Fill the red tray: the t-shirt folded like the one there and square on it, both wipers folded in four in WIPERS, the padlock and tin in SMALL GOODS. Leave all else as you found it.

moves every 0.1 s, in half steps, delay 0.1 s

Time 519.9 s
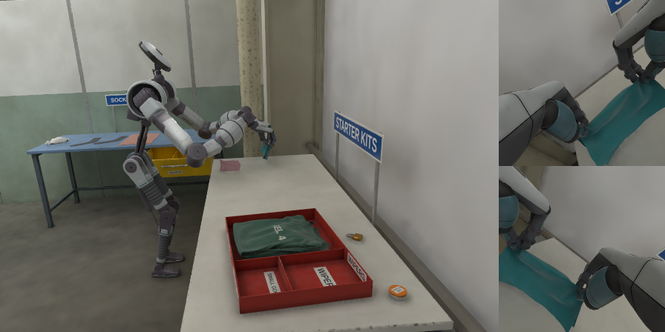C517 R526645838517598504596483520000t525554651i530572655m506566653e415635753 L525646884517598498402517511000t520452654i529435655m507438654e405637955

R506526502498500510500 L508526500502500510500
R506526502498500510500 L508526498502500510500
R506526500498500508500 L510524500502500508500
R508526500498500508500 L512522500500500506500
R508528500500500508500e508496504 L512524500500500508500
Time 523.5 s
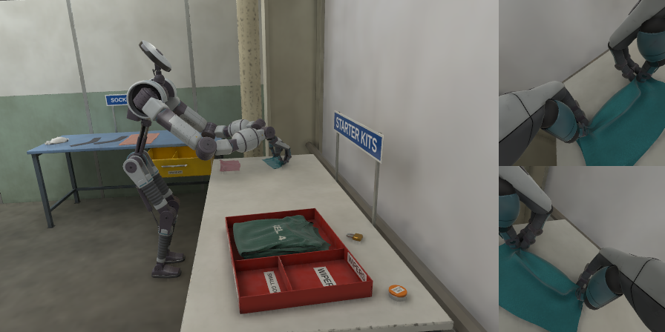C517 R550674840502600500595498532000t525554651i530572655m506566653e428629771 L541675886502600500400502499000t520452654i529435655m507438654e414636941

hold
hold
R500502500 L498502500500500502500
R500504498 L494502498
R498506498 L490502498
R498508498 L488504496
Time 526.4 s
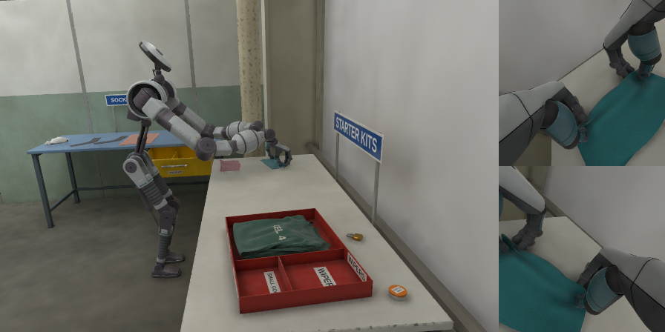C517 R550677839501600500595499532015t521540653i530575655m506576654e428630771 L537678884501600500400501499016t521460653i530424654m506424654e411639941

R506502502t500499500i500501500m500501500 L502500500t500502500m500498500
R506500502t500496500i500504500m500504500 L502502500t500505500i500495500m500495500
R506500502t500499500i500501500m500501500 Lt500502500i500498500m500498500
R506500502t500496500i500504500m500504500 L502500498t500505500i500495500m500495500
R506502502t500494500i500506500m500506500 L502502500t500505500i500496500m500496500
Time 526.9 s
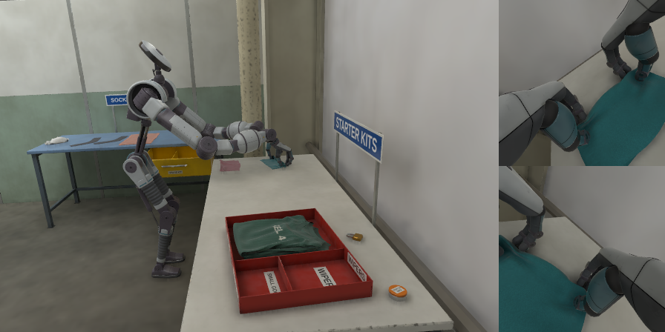C517 R552677840501600500595499532023t521536653i530579655m506580655e429629773 L537678884501600500400501499025t521465653i530419654m506419654e412639940

R506500502 L502502500
R506500502t500501500i499500500m500499500 L502500500t500502500
R506494500t500499500i500501500m500501500 L504492500t500503500i500496500m500496500
R508484500t500496500i500504500m500504500 L504482500t500507500i500493500m500493500
R510470500t500491500i500509500m500509500 L504470500t501508500i500492500m500492500
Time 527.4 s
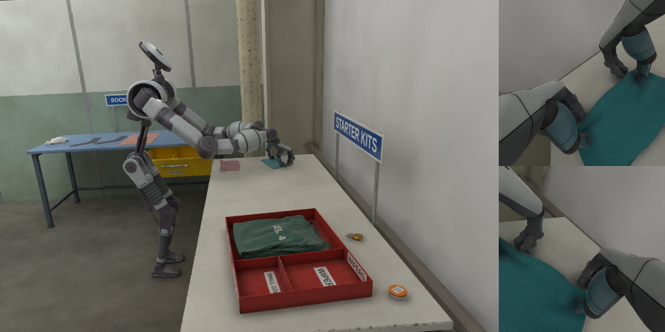C517 R554677841501600500595499532030t521533653i530583655m506583655e430628774 L538678884501600500400501499034t521469653i530415654m506415654e412639940

R510460500t500491500i500508500m500508500e514480494 L504460500
R506454498 L504456502
R500454494 L500456500e512482510
R494456492m500501500 L496458500
R494454490 L496456500
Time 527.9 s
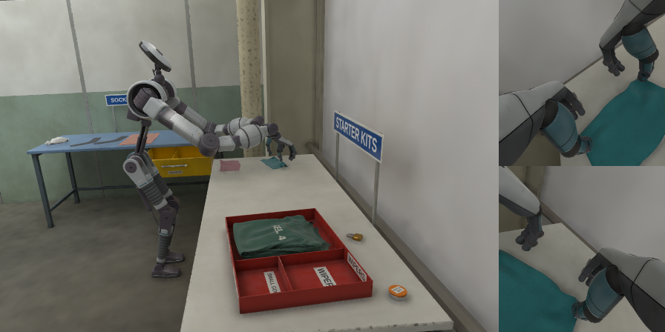C517 R556667840501600500595499532050t521523653i530593655m506593655e433624773 L539668884501600500400501499050t522477653i530407654m506407654e415635941

R492464492 L496464500
R494476492 L496474500
R496488494 L498486500
hold
hold
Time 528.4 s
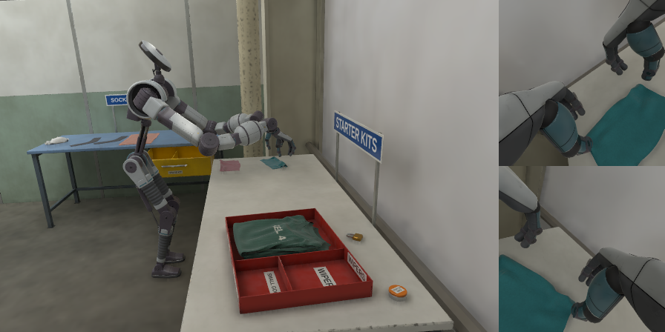C517 R554659838501600500595499532050t521522653i530593655m506593655e433623769 L538660884501600500400501499050t522477653i530407654m506407654e416633943

hold
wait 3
R500498500
hold
hold
hold
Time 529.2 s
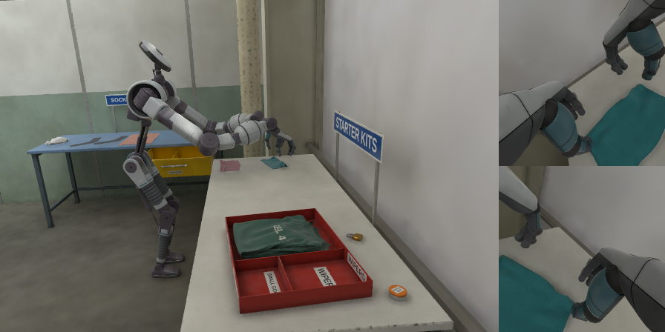C517 R554659838501600500595499532050t521522653i530593655m506593655e433622769 L538660884501600500400501499050t522477653i530407654m506407654e416633942

R486500498500496500500t500502500i500498500m500498500 L500500498500504500500t500498500m500501500
R472498493500494500500t500504500i500497500m500499500 L498500494500510500500m500500501
R452498486500490500500t501507499i500495499m500498499 L498500492500516500500t500492500i500504500m500502500
R440496486500486500500t500501500i500500499m500499500 L498498488500518500500t500499500i500502500
R432498486500484500500i500501500 L498498488498520500500t500496499i500503500m500502499
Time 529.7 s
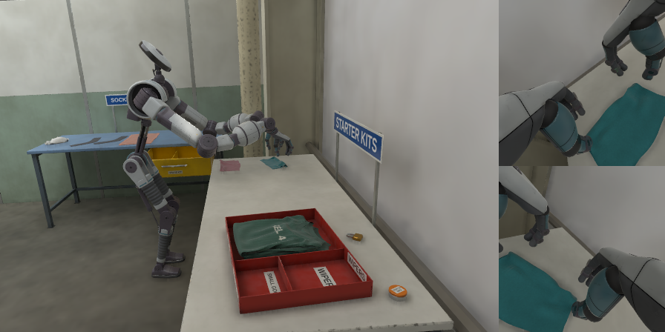C517 R548658837501600500593499536045t521526653i530590655m506592654e430625765 L538660883501600500400501506047t522474653i530407654m506407655e416633943

R432496488502484500500 L498498488498522500500t500503500i500500501m500501500
R432496488502484502500e468510447 L498500488500522500500
R432496490500484502500 L498498486500520500500
R432498492500484502500 L498498486500520500500
R432500494500484502500 L498500488500520500500
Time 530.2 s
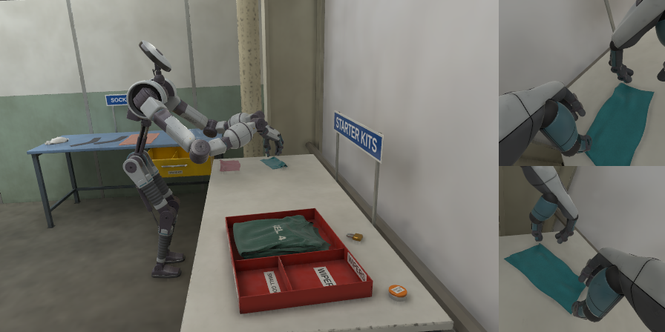C517 R531657834502600500587498549046t521525653i530591655m506591655e420629751 L537660880501600500403501525045t522474653i530409655m506409654e417631945

R432498496500484502500 L498502488500520500500
R432500500500482502500 L498500488498520500500
R434500500502480502500 L498500488498522500500
R434500502502478502500 L498500488500522500500
R436500504500476502500 L498500486500520502500
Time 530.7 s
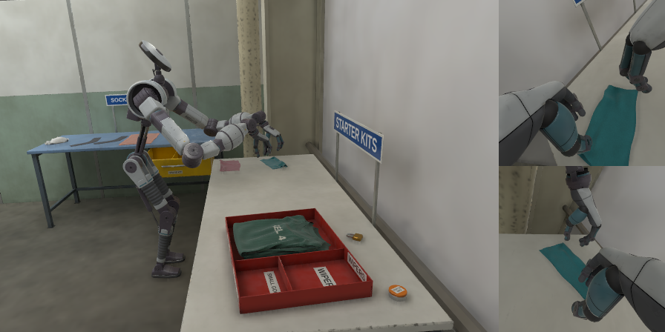C517 R512657833502600500578498562046t521525653i530591655m506591655e411631741 L537659876501600500410501543045t522475653i530409655m506409654e418629946

R434502508500474502500 L498500486500520502500
R436500508500474502500 L498500486500520500500
R436502510500476502500 L499502484500520500500
R436502512502476502500 L499502482498520500500
R436502514502476502500 L499502482498520500500
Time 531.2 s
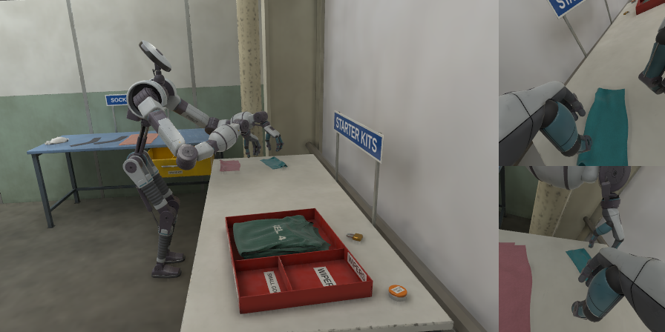C517 R495657835502600500563499578046t521525653i530591655m506591655e405631733 L536660872500600500419500559045t522475653i530409655m506409654e421627945

R437500516500476502500 L497504480500522500500
R439502518500474502500 L499504480500522500500
R443502518500474502500 L499506480500520500500
R445502518500476502500 L499508482500520500500
R447502520500476502500 L497510480500520500500
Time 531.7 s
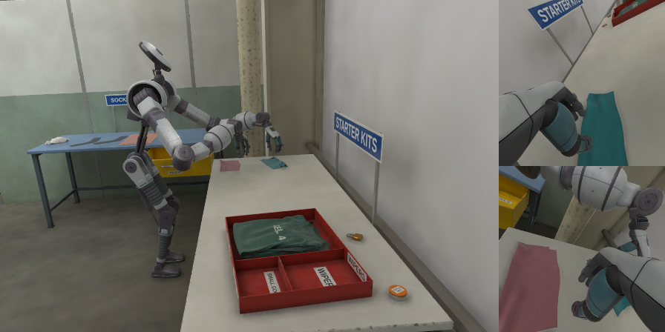C517 R478657839501600501544499590046t521525653i530591655m506591655e400631729 L536661867501600500432501574045t522475653i530409655m506409654e423625942

R449502520500474502500 L499510480500520500500
R455504521500474502500 L499510482500520500500
R457504525502476502500 L499510484500522500500
R459510533502476502500 L498514486500522502500
R463516543500476500500 L498516488500520502500
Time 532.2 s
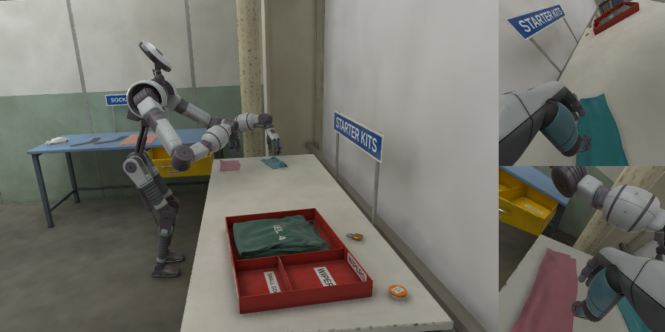C517 R465658845501600501522499598046t521525653i530591655m506591655e400632729 L535663862501600500448501585045t522475653i530409655m506409654e426624938

R466526549500478500500 L500516490500520500500
R470534549500478502500 L500518494500520500500
R477542535500478502500 L500526496500520500500
R487546524500478500500 L500534498500518500500
R494544510500484500500 L500536498500512500500
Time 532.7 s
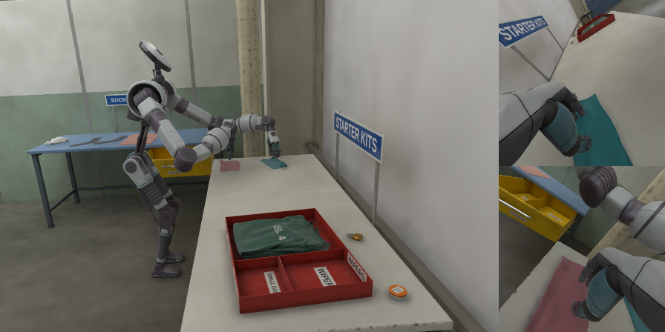C517 R457666856500600501501499600046t521525653i530591655m506591655e402635736 L535668860500600500465500594045t522475653i530409655m506409654e429622933

R498534504500492500500 L500528500500506500500
R500520500 L500516500500504500500
hold
L500500500
hold
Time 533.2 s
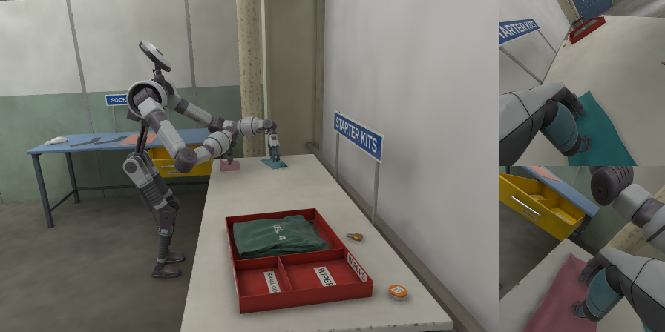C517 R456673857500600501493499600046t521525653i530591655m506591655e402637738 L535674859500600499472501596045t522475653i530409655m506409654e430623930

R500502500
R498508500 L500506500
R496514500 L498514502
R494518498 L498518502
R496516498 L500516500
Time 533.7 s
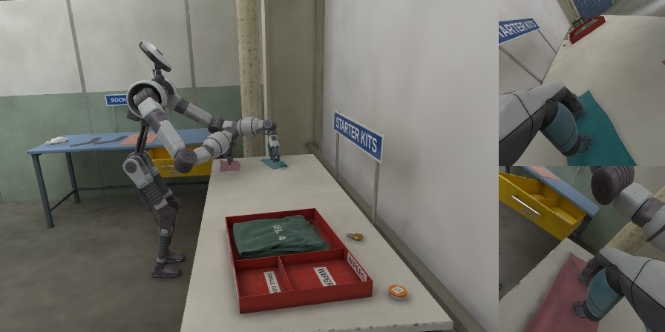C517 R456675857500600501494499600046t521525653i530591655m506591655e401638738 L535676860500600499471501596045t522475653i530409655m506409654e429623930

R496516498 L500514500
R496516500 L498516500
R496510500
hold
R500502500
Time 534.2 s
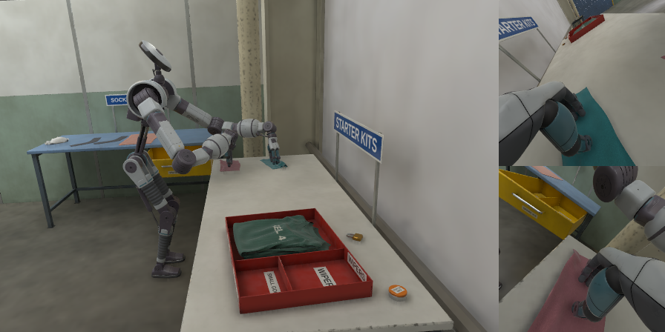C517 R454678857500600501493499600046t521525653i530591655m506591654e400639737 L535679860500600499471501596045t522475653i530409655m506409654e428625930

L500502500
Li500499499
R500504500 L500504500
Rt501499500 L500506500
L500506500t499501501
R500506500i500501500 L500508500
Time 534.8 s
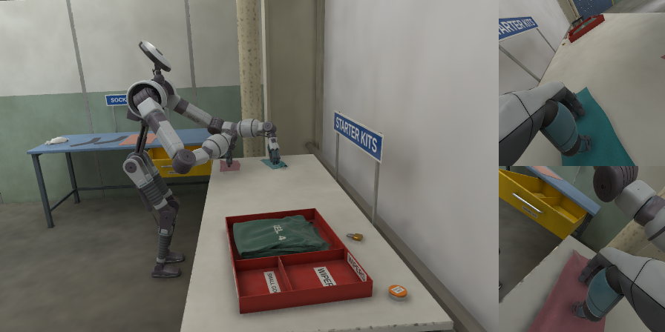C517 R454678857500600501494499600046t521525653i530591655m506591654e399639737 L535680860500600500471501596045t521475653i530409654m506409654e428625930

Rm500501500
Lt500502500
R502506500 Lt500502500
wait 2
Rt501500500 Lt500499500i500502500m500502500
Rt501509499i500495499m500497499 Lt501495500m500501500
Rt502519497i500488498m500494499 L502506502500500500500t502485497i500508499m500505499
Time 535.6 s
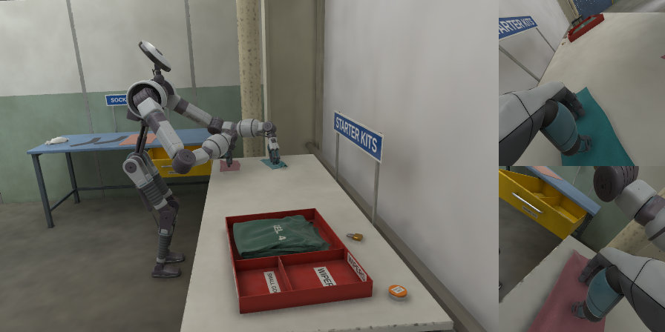C517 R454679857500600501493499600046t521525653i530591655m506591654e400639738 L534680860500600500471500596045t521475653i530409654m506410654e429624929

Rt502528493i500482496m500491498 Lt502475494i499514497m500508498
R502504500502498500500t502524493i500484496m500491498 Lt502473493i499517497m500510498
Rt501516495i500488497m500492498 L500504500i500514497m500508498
R500500500500500500500t500504500i500495500m500495500 Lm500506499
Rt499497503i500500502m500498501 Lt500500501i500502500m500504500
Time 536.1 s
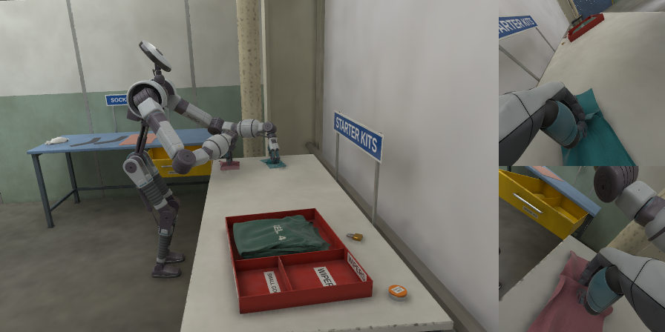C517 R455679857500600502493498600004t523552647i530573651m506580652e399639737 L535680860500600500471500596003t523447647i529427651m506421652e429625930

Rt499494503i500502501 Lt499506503i500498501m500501501
R500502500t499493503i500502501 Lt499508504i500498502
Rt499493502i500503501m500500501 Lt499509503i500496502m500498501
Rt499490503i500506502m500502502 Lt499511503i500494502m500496502
Rt499488503i500507502m500504502 Lt499513503i500492502m500495502
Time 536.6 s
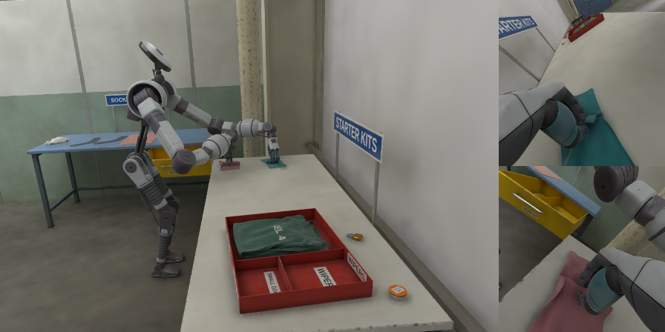C517 R454679857500600501493499600010t522546651i530575653m506578653e399639738 L535680860500600500471500596009t522453650i530426652m506423653e428625930

Rt500489502i500507501 Lt499511503
Rt500490502i500504501m500504501 Lt500509502i500494502m500496501
Rt500492501 Lt500508501i500495501
Lt500507501
Rt500499500i500498500m500499500 Lt500502500i500500501m500501500
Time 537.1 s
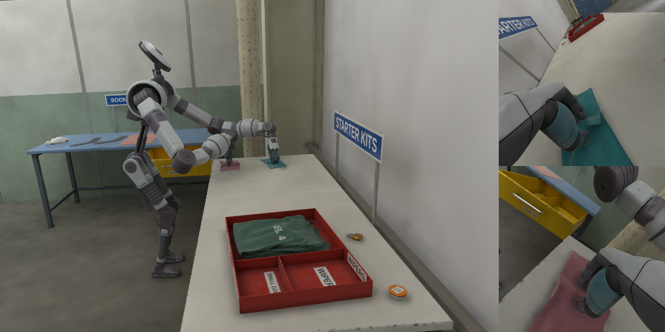C517 R454678857500600501493499600028t521534653i530582655m506582655e399639738 L534680860500600500471500596027t521465653i530418654m506417654e429624930

Rt500504500 Lt500497500i500502500m500501500
Rt501510498i500494498m500497499 Lt501489498i500506499m500503499
Rt502517496i500491497m500495498 Lt502482496i500510497m500505498
Rt502520494i500488496m500494497 Lt502479494i500513496m500507498
Rt502520493i500487496m500493498 Lt502481493i500513496m500507498
Rt501514495m500495499 Lt501488496
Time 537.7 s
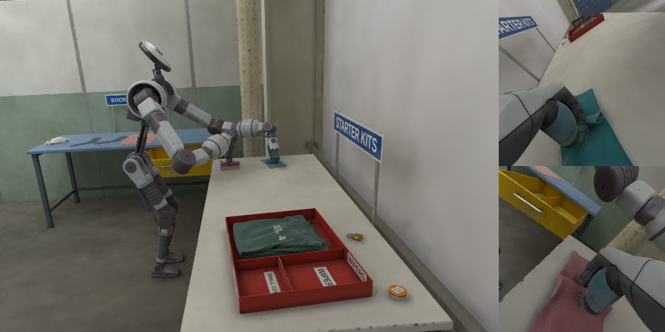C517 R454679857500600501493499600007t523548650i530573652m506577652e399639738 L535680860500600500471500596006t523451650i530427652m506422653e429625930

Rt501512495i499491497m500495499 Lt501488496i500510497m500504499
Rt501513495i499490497m500495499 Lt501488496m500504499
Rt501514495i499489497m500494499 Lt502486495i499512496m500505499
Li499513496
Rt502516494i500488496m501494498 Lt502485494m501505499
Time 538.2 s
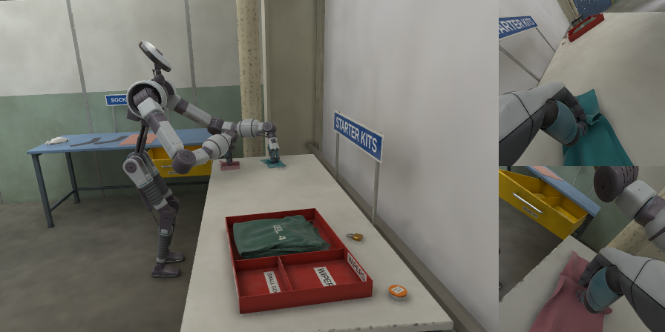C517 R454679857500600501493499600000t522551650i529571653m505573653e399639738 L535680860500600500471500596000t522447649i529428653m506428652e429625930

Rt502517494i500487496m501494498 Li500514495
Ri500487495 Lt502484494i500515495m500505499
Ri500486495m500494498
Rt502518493m500493498 Lt502483493m500505498
Ri500485495 Lt502482493i499516494m501505498
Lm501505498
Rt502519492m500493497
Rt502520492i499485494 Lm500506498
Lt502482492
Li500517494
R502500498i500484494 L502504502t502481492
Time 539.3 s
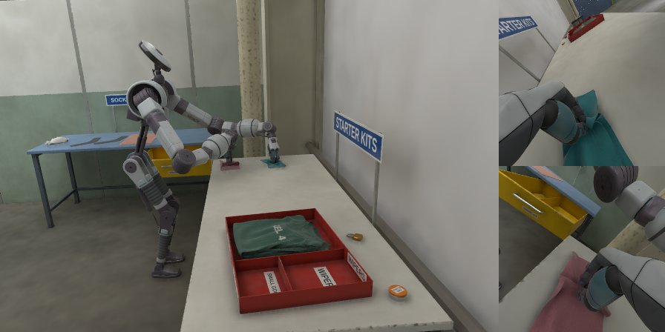C517 R454679857500600501493499600000t522551651i529571654m505571653e399639738 L534680860500600500471500596000t522447650i529428654m506430653e429625930

R502496498 L502498502
R502488500m501493498 L500490500e504492508
R500480500 L500480500m501506498
R500474500t502521492 L500472500t502480492i500517493
R500472500i500483493m500494497 L500470500
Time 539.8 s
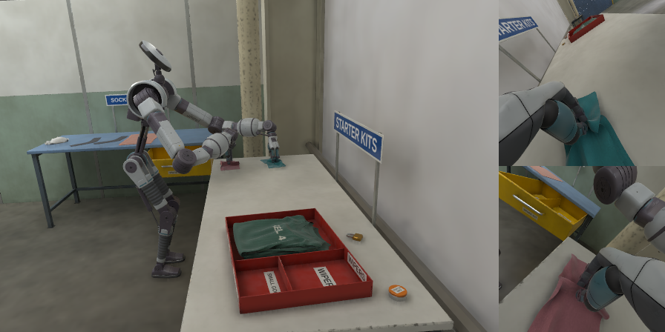C517 R455676857500600501493499600000t523551651i529571654m506569653e400638737 L535677860500600500471500596000t522447651i529429654m506432653e429623931

R500472500 L500472500
R500474500t502521491i500482493m500493497 L500474502i500518493
R500478502 L500478500
R500482502 L500482500
R500488500t502522491 L500488500t502480491
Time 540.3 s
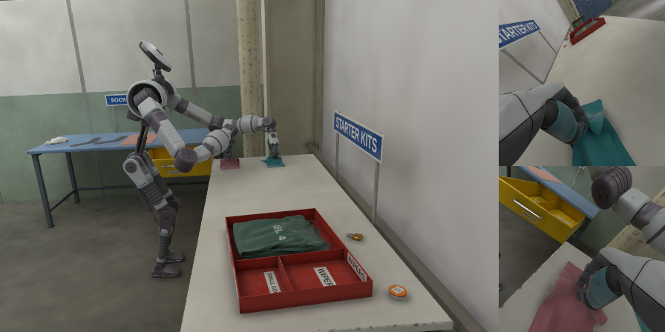C517 R455669857500600501493499600000t523551651i530571654m505569653e402636737 L535670860500600500471500596000t523447651i530429654m507432653e430622933

hold
hold
hold
R500494500 L500492498
R500484500i499481493 L500484500
R500472500 L500474500
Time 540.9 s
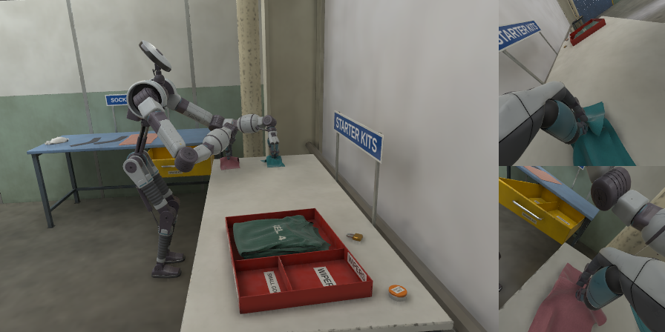C517 R455667857500600501493499600000t523552651i530571654m505569653e403636737 L535668860500600500471500596000t523447651i530429654m507433653e430621933

R500468500m501493497 L498468500
R500464500t501523490 L500464500
R500464500m501493497 L500466500
R500470500 L500472500
R500480500 L500480500
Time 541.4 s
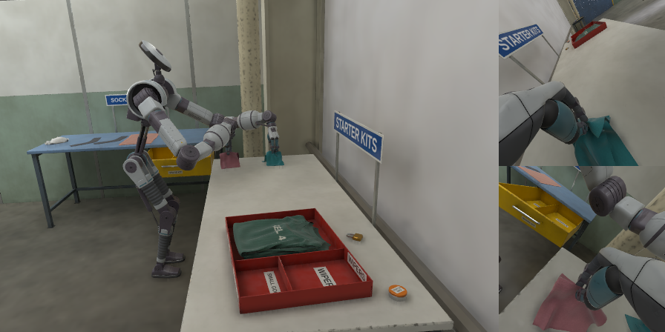C517 R455658857500600501493499600000t523551652i531570655m506568653e406633737 L535659860500600500471500596000t523447651i530429654m507433653e431618934

L500490500
R500498500
hold
hold
hold
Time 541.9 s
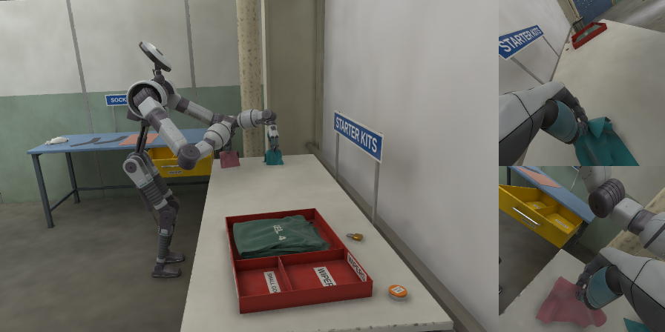C517 R455656857500600501493499600000t523551652i531570655m506568653e407632737 L535657860500600500471500596000t523447651i530429654m507433653e432618934

hold
hold
hold
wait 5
R500492500 L500492500
R500484498 L500484500
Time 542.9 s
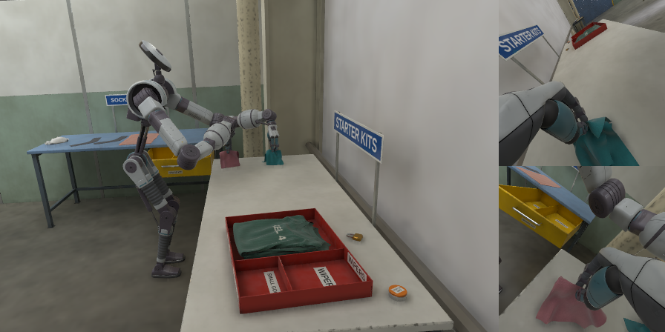C517 R454656857500600501493499600000t523551652i531570655m506568653e407632737 L535657860500600500471500596000t523447651i530429654m507433653e432618934

R500476498 L498474500
R498472498 L498470500
R498468496 L498464500
R498466496 L498464502
R500466496 L498466502
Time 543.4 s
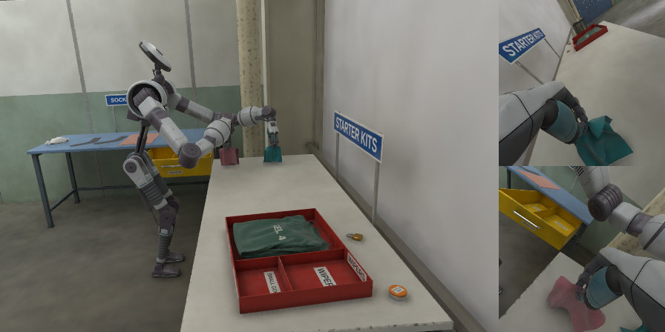C517 R454649856500600501493499600000t523551652i531570655m506568653e409630736 L534649860500600500471500596000t523447651i530429654m507433653e433616935

R500468496 L500466500
R500474498 L500472500
R498482498 L500480500
L500490500
hold
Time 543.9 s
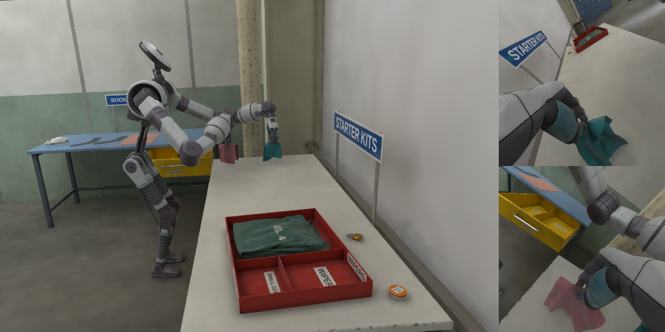C517 R454642855500600501493499600000t523551652i531570655m506568653e411627736 L534642860500600500471500596000t523447651i530429654m507433653e434613936

R500500500
hold
hold
hold
hold
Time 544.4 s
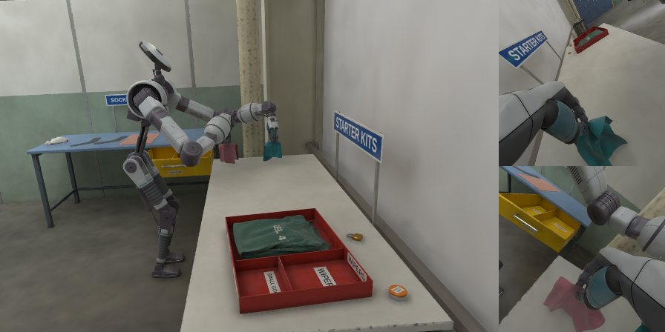C517 R454642855500600501493499600000t523551652i531570655m506568653e411627736 L534642860500600500471500596000t523447651i530429654m507433653e434613936

hold
hold
hold
hold
hold
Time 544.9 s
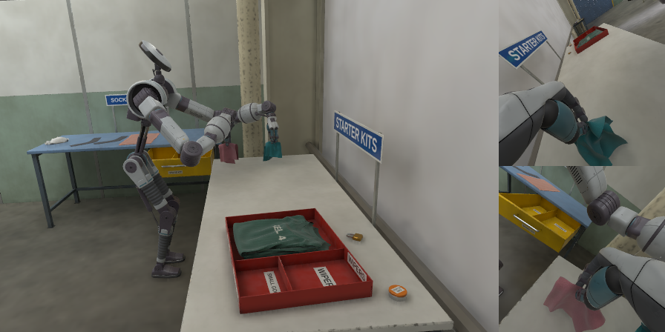C517 R454642855500600501493499600000t523551652i531570655m506568653e411627736 L534642860500600500471500596000t523447651i530429654m507433653e434613936

hold
hold
hold
hold
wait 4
R502494492500506500500 L496496504500496500500
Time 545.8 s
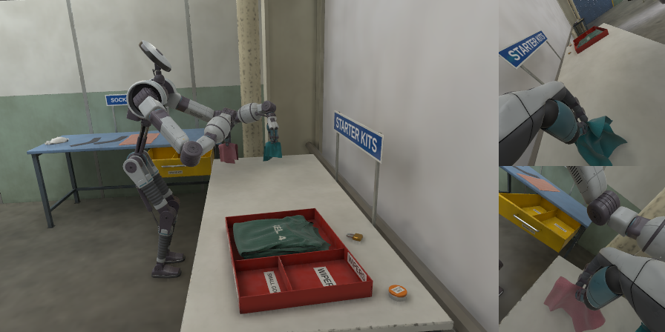C517 R454642855500600501493499600000t523551652i531570655m506568653e411627736 L534642860500600500471500596000t523447651i530429654m507433653e434613936

R505488484500512500500 L490494510500490500500
R507480472502518500500 L483490515498484500500
R507476466502524500500 L479488517498482500500e479512539
R509474462500526500500 L477488521498480500500e477510541
R511474462500526500500 L475488521498480500500
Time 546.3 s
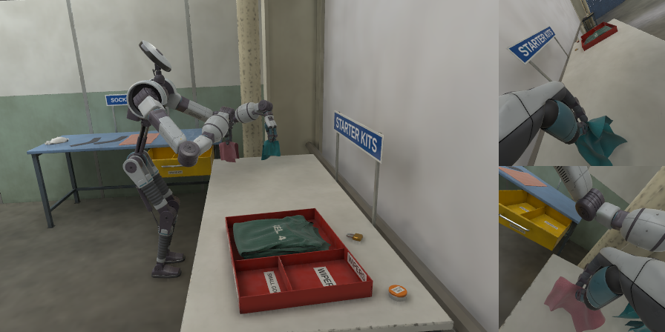C517 R455638850500600502506498600000t523551652i531570655m506568653e409626731 L531640863500600499462501592000t523447651i530429654m507433653e431615942

R511476462500526498500 L477486521498480498500
R511478462500526498500 L475490521500480500500
R511478462500526500500 L475492521500480500500
R513478462500526500500 L475490521498480500500
R513482462500526500500 L473492521498480500500
